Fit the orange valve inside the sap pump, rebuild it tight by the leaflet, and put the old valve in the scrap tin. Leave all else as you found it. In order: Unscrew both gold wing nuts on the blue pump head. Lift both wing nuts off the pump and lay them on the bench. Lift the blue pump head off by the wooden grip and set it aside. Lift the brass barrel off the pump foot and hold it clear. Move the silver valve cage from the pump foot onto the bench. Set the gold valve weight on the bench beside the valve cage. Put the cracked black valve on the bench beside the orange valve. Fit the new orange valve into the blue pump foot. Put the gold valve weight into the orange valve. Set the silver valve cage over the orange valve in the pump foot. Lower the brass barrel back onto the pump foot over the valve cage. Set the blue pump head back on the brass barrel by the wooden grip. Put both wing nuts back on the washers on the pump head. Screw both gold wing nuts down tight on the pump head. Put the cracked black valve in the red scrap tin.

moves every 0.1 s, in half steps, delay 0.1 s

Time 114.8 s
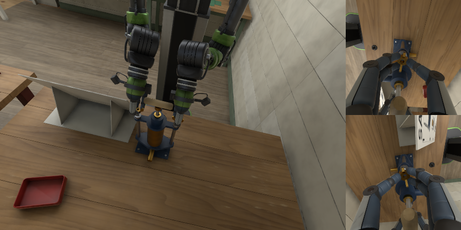C552 R486621346500600500522500598011t500487645i512515647m488515646e475601441 L523622339500600500485500401011t500515645i512486647m488487646e566601424

hold
hold
hold
hold
R498500501506500501500 L499500503504500500500
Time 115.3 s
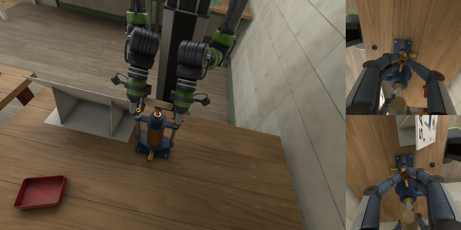C552 R486622346500600500522500598011t500487645i512515647m488515646e475601441 L523622339500600500485500401011t500515645i512486647m488487646e566601424

R497500499509500504500 L499504503506500498500
R499500498509500504500 L501512502506500498500
R500502500 L501518502
R501512502 L501516502
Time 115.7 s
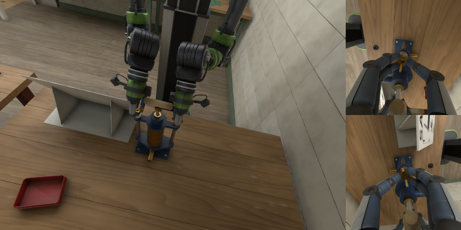C552 R486622345498600505522496597011t500487645i512515647m488514646e476600438 L523624339501600504485504401011t500515645i512486647m488487646e566601423

R500520504 L501510502
R500518504 L501504502
R499512503
hold
